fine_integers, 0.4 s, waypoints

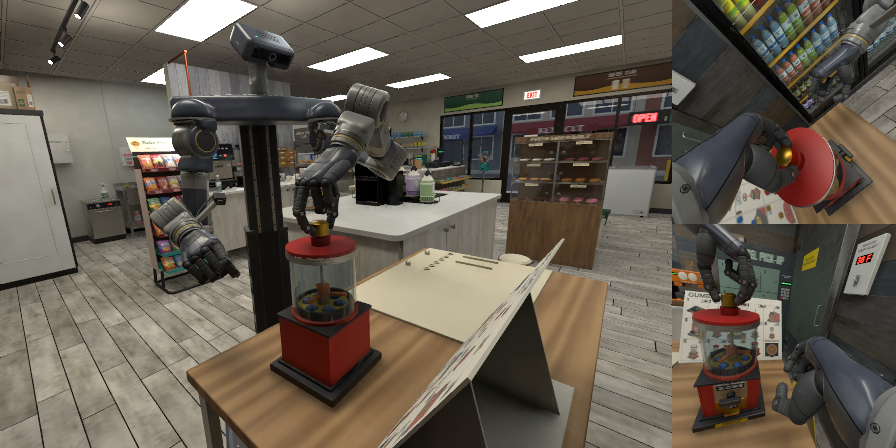R 536 -148 1086, 35 55 -76, 92 -6 38, 8, tips 17 31 106, 18 64 108, 7 43 74, -10 40 66, -21 39 59. L 613 -4 1191, -1 0 -100, -33 94 1, 29, tips 16 -24 124, 24 -67 125, 6 -69 126, -10 -43 56, -22 -41 51. Base. Camera 1130 -170 1314, -91 35 -22, 37 93 -4
53643,-14807,108575,-19374,-20585,-10271,781,1738,3058,10624,1788,6365,10779,655,4314,7397,-968,4036,6594,-2104,3950,5918,61252,-390,119132,5317,-30874,-76,2913,1615,-2353,12405,2399,-6658,12531,603,-6874,12593,-1017,-4312,5616,-2168,-4134,5127,0,0,0

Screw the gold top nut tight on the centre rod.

53623,-14829,108585,-19385,-20595,-10262,798,1795,3016,10595,1790,6422,10770,654,4319,7413,-971,4039,6610,-2081,3951,5920,61306,-540,119116,16788,-26451,-65,2812,1642,-2487,12387,2400,-6766,12532,603,-6980,12593,-1031,-4343,5596,-2124,-4133,5134,-8,5,-1
